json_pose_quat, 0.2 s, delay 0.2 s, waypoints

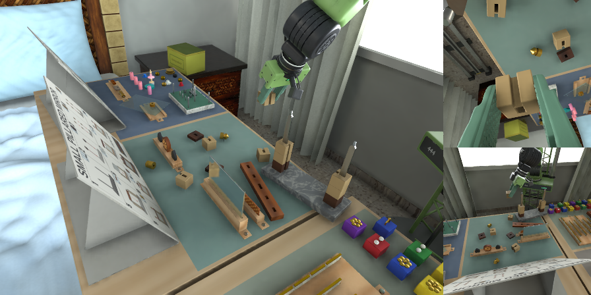R 780 -45 218, 20 -41 -89, 91 42 0, 34. Base. Camera 957 686 585, -6 -80 -59, -100 4 4
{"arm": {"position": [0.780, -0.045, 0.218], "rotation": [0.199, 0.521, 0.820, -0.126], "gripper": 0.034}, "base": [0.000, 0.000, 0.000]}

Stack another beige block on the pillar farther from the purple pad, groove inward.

{"arm": {"position": [0.734, 0.011, 0.243], "rotation": [0.239, 0.420, 0.867, -0.117], "gripper": 0.000}}
